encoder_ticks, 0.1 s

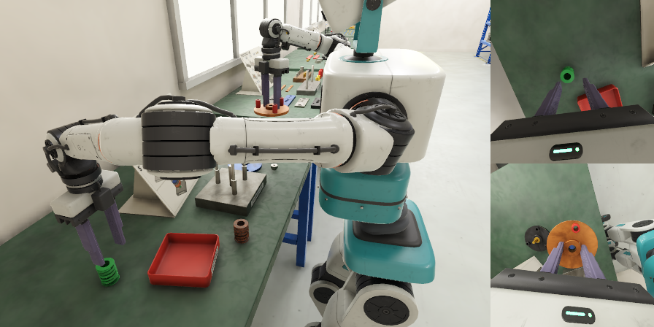R joints 112 76 -89 120 -73 106 -9, 349 -341 1060, 0 0 -100, -83 56 0, 44. L joints 107 41 -122 68 110 -77 18, 566 339 929, -1 -1 -100, -7 -100 1, 54. Torso joints 368. Base. Camera 112 724 1394, 28 -84 -47, -96 -29 -5
3323,2910,1037,3414,1213,3259,1940,44,3262,2512,665,2824,3304,1174,2248,54,368,0,0,2048

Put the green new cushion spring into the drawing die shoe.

3327,2908,1041,3413,1218,3265,1943,34,3241,2495,673,2766,3304,1173,2213,54,368,0,0,2048
